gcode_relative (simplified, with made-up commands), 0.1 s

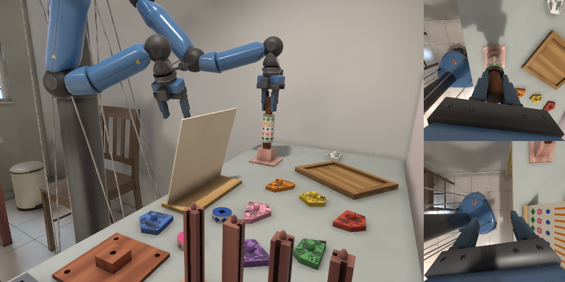R 304 -124 211, 12 40 -91, 96 -28 0, 69. L 623 66 216, 0 1 -100, 78 -63 0, 29. Base. Camera 526 -995 346, -11 96 -24, 99 12 0

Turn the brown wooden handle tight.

T2 G91 G1 X0.0 Y0.0 Z0.0 A0.0 B0.0 C0.0 S0.0
